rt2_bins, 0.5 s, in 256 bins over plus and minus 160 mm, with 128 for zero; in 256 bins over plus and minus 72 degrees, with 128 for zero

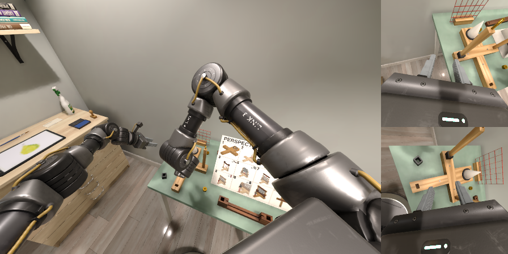R 502 -141 966, 58 -9 -81, 61 -61 50, 52. L 727 -31 948, 24 -67 -70, -94 -34 0, 43. Base. Head -23 39. Camera 129 -33 1521, 71 -30 -63, -39 -92 0

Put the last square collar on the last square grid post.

0 129 133 123 118 130 143 135 128 128 128 128 128 128 155 128 128 128 128 128
